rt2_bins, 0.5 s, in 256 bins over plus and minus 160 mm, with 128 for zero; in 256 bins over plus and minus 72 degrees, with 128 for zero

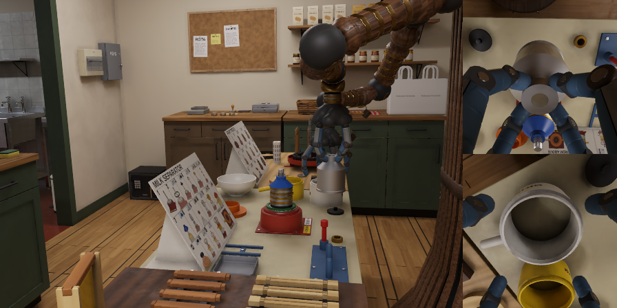R 400 -209 914, 0 0 -100, 93 35 0, 147, tips 0 -83 179, 83 0 179, 0 84 179, -83 0 179. L 381 105 1035, 0 0 -100, -72 69 0, 38, tips 0 29 177, 29 0 178, 0 -29 178, -29 0 178. Base. Camera 382 1612 1337, 22 -96 -19, -98 -22 -3

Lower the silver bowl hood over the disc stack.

0 128 128 128 128 128 128 62 128 128 128 128 128 128 128 128 128 128 128 128 187 128 188 128 128 128 224 128 128 128 128 128 128 128 128 128 128 128 128 128 128 128
